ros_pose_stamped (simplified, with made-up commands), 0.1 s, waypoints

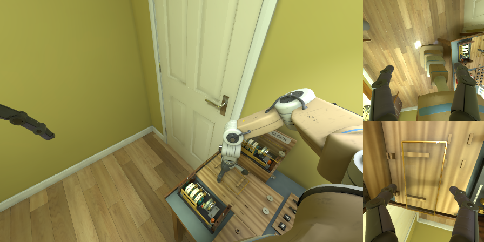R 322 -446 62, 5 -23 -97, -19 95 -24, 116, tips 0 -66 146, 0 66 146. L 400 159 530, 0 0 -100, 0 -100 0, 126, tips 0 75 146, 0 -74 147. Base. Head -30 40. Camera 89 -45 738, 66 -38 -65, -50 -87 0
right_pose: {position: {x: 0.3220, y: -0.4461, z: 0.0616}, orientation: {x: -0.096, y: 0.988, z: -0.118, w: 0.013}}
right_gripper: {position: 0.1155}
right_thumb: {thumb_x: 0.0000, thumb_y: -0.0664, thumb_z: 0.1459}
right_index: {index_x: 0.0000, index_y: 0.0657, index_z: 0.1462}
left_pose: {position: {x: 0.4002, y: 0.1594, z: 0.5304}, orientation: {x: -1.000, y: 0.000, z: 0.001, w: 0.001}}
left_gripper: {position: 0.1261}
left_thumb: {thumb_x: 0.0000, thumb_y: 0.0746, thumb_z: 0.1460}
left_index: {index_x: 0.0000, index_y: -0.0740, index_z: 0.1466}
base: {forward: 0.0000, left: 0.0000, turn_left: 0.000}
head: {pan: -0.519, tilt: 0.700}

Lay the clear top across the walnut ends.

right_pose: {position: {x: 0.3193, y: -0.4616, z: 0.0661}, orientation: {x: -0.090, y: 0.996, z: -0.023, w: 0.004}}
right_gripper: {position: 0.1160}
right_thumb: {thumb_x: 0.0000, thumb_y: -0.0669, thumb_z: 0.1457}
right_index: {index_x: 0.0000, index_y: 0.0661, index_z: 0.1461}
left_pose: {position: {x: 0.4003, y: 0.1596, z: 0.5303}, orientation: {x: -1.000, y: 0.000, z: 0.001, w: 0.001}}
base: {forward: 0.0003, left: 0.0001, turn_left: 0.000}
head: {pan: -0.502, tilt: 0.692}
